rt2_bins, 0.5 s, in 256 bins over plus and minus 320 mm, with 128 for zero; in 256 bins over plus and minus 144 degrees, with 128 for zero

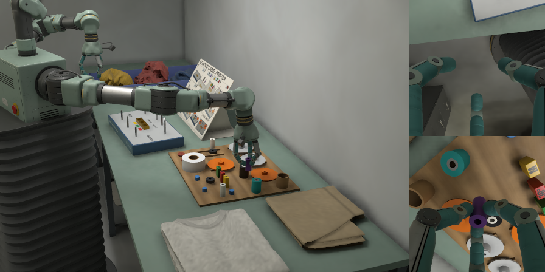R 526 -639 99, 10 -8 -99, -5 100 -8, 16, tips 0 -14 146, 15 9 146, -15 9 146. L 413 240 259, 0 0 -100, 0 -100 0, 61, tips 0 39 146, 33 -19 147, -33 -19 147. Base. Camera -624 -1699 866, 61 69 -40, 75 -66 0

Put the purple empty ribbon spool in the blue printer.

0 133 186 139 128 128 136 253 128 128 128 128 128 128 128 128 128 128 128 128 128 128 128 145 128 128 128 128 128 128 128 128 128 128 128 128
